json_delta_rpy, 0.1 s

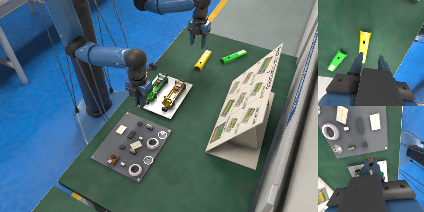R 440 -221 84, 0 -1 -100, -100 -9 0, 13. L 455 224 101, 0 0 -100, -100 -9 0, 46. Base. Camera 943 -802 940, -38 54 -75, 83 56 -2

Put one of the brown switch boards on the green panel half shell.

{"right": {"position": {"x": -5.7, "y": 22.7, "z": -1.4}, "grip": 0.09}}
